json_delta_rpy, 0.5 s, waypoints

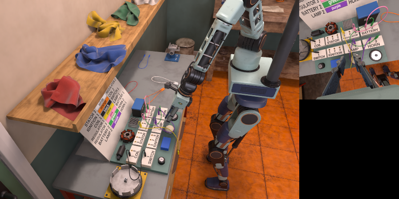R 376 348 921, 37 9 -92, 4 -100 -8, 30. Base. Camera 244 1104 1721, 21 -72 -66, -97 -25 -3

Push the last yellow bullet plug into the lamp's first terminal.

{"arm": {"position": {"x": -104.3, "y": -42.3, "z": -65.9}, "rotation": {"roll": 0.5, "pitch": 3.4, "yaw": -0.5}}}
